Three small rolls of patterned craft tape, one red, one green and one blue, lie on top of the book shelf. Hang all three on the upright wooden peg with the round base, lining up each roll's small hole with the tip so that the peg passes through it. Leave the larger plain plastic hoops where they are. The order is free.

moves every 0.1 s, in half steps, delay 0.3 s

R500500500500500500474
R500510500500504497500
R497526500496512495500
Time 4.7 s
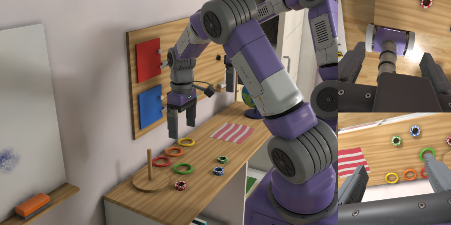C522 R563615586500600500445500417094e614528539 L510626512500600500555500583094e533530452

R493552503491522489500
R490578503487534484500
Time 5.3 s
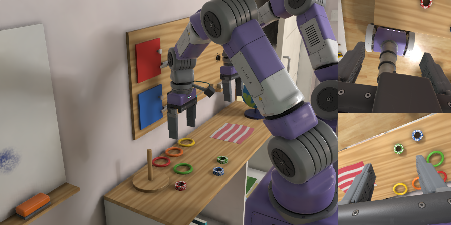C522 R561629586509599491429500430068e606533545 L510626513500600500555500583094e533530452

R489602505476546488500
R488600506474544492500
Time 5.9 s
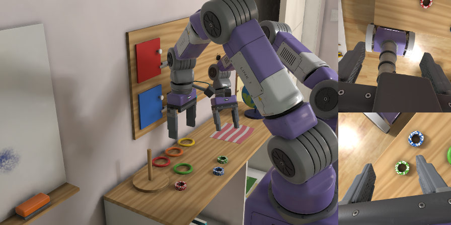C522 R557659588512591461404500471068e588562563 L510626513500600500555500583094e533530451

R488560506486524502500
R492538504494510501500
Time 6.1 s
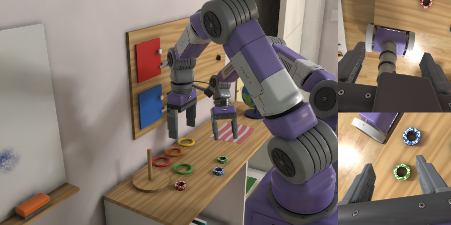C522 R556673588505586449400500491068e587575568 L510626513500600500555500583094e533530451

R495518504
hold
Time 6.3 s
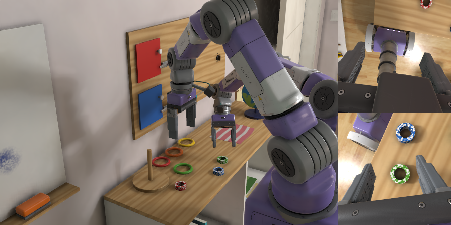C522 R554682589498581442400500504068e587588570 L510626513500600500555500583094e533530451

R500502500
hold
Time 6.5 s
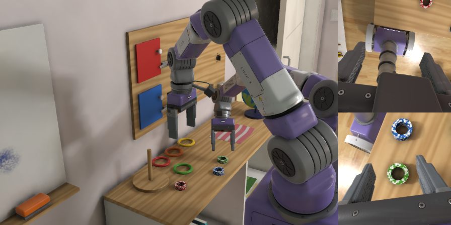C522 R554685590497581441400500506068e587594571 L510626513500600500555500583094e533530451

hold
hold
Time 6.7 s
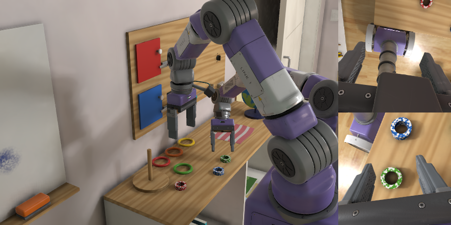C522 R553685590497581441400500506068e587596571 L510626512500600500555500583094e533530452

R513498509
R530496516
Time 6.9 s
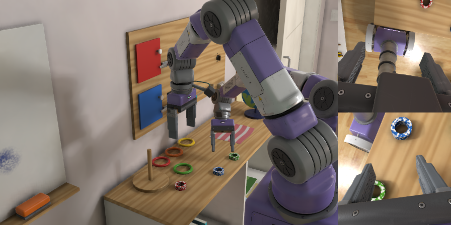C522 R553685590497581441400500506068e587596571 L510626513500600500555500583094e533530452

R549496525
R556498528
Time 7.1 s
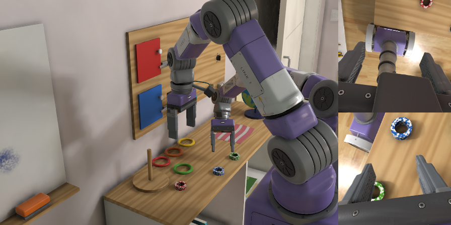C522 R554685590497581441400500506068e587596571 L510626512500600500555500583094e533530452

R544502524
R528504515
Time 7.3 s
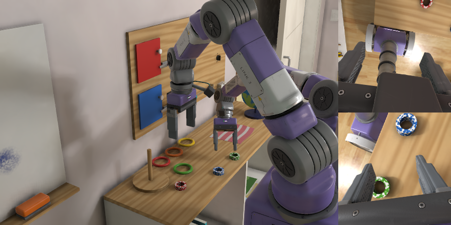C522 R558685592497581441400500506068e588595571 L510626513500600500555500583094e533530452

R514504505
hold
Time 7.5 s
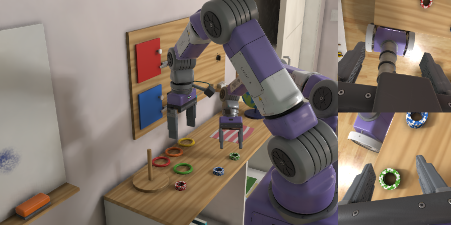C522 R564685595497581441400500506068e591595573 L510626512500600500555500583094e533530452

hold
hold
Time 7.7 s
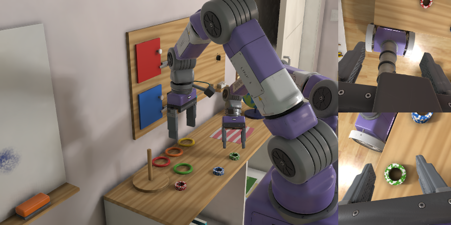C522 R567685596497581441400500506068e593597573 L510626513500600500555500583094e533530452

R499512502
R502526501
R502538501
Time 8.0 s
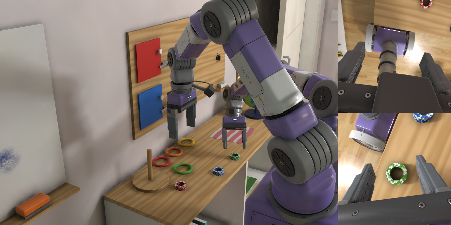C522 R567685596497581441400500506068e593597573 L510626513500600500555500583094e533530452

R502542501
R502532501
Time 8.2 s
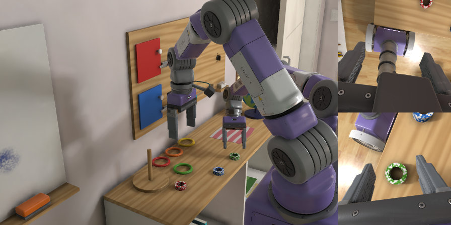C522 R567686596497581441400500506068e593598573 L510626512500600500555500583094e533530452

R502518501500502500467
R500508500
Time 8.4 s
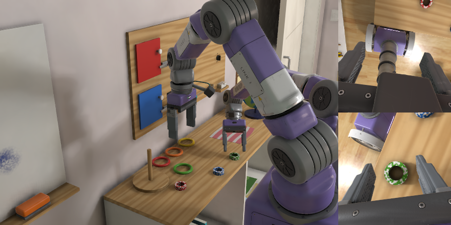C522 R567690597497581441400500506068e593602573 L510626513500600500555500583094e533530452

R500504500
hold
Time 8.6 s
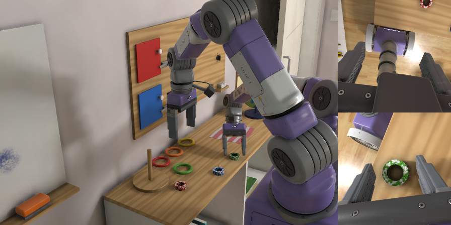C522 R567694597497581441400500506068e593607573 L510626513500600500555500583094e533530452

hold
hold
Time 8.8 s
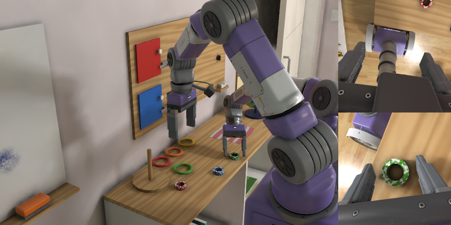C522 R567695597496581441400500506068e593608572 L510626513500600500555500583094e533530452

hold
hold
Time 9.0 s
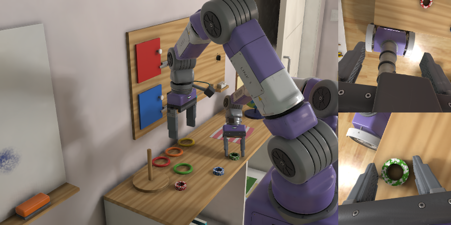C522 R567695597496581441400500506051e593608572 L510626513500600500555500583094e533530452

hold
R498486499
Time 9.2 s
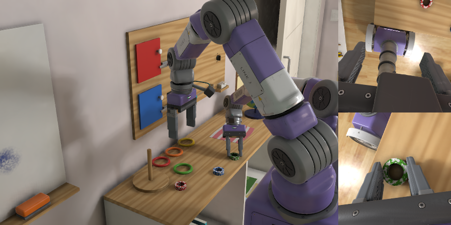C522 R567695597496581441400500506039e593608572 L510626513500600500555500583094e533530452

R497466498
R486440492500508500500
R472424485500516500500
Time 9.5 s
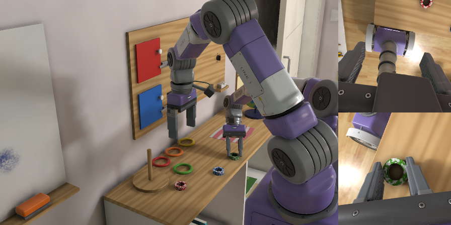C522 R567695597496581441400500506038e593608572 L510626513500600500555500583094e533530452

R451424475500520500500
R434434466500524500500
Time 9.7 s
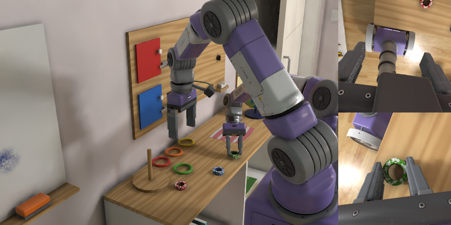C522 R567692597496581441400500506038e593604573 L510626513500600500555500583094e533530452

R423448460500524500500
R417456458500524500500
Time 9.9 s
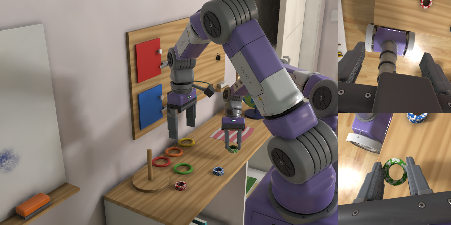C522 R564684595493581442401500512038e594593573 L510626513500600500555500583094e533530452

R415460457499524502500
R415460457499524502500
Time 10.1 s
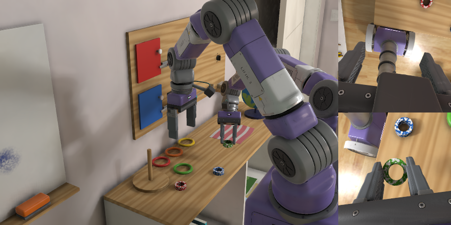C522 R557676591488581443402500521038e592584572 L510626512500600500555500583094e533530452

R415460457500524500500
R414460459500524500500
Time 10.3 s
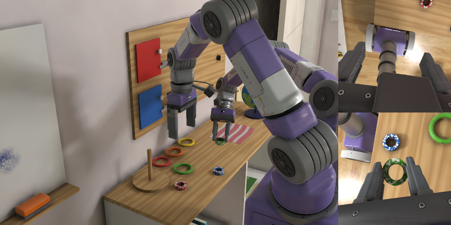C522 R547671587483581444405500530038e590578570 L510626513500600500555500583094e533530452

R414462459500524500500
R417462458500522500500
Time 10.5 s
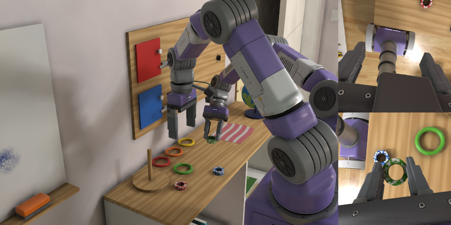C522 R538667582477581446408500539038e588573567 L510626513500600500555500583094e533530452

R415464457500522500500
R413470456499524502500
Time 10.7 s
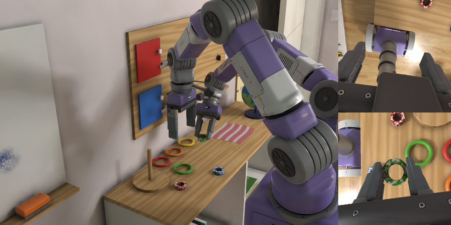C522 R528662577472581448412500547038e585569564 L510626513500600500555500583094e533530452

R412480455500524500500
R411488457502524501500
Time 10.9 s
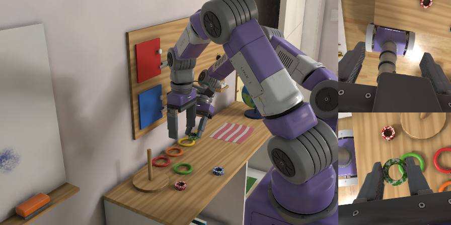C522 R519658573468581451416500555038e582565561 L510626513500600500555500583094e533530452

R409496455502524501500
R413504456500524500500
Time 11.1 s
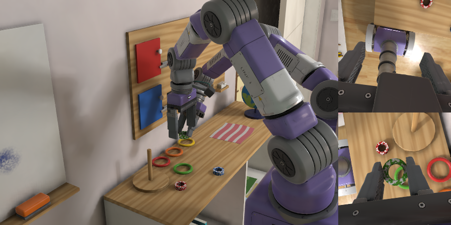C522 R509655568464581454422500562038e578563558 L510626512500600500555500583094e533530452

R422508462500520500500
R436506469500516503500
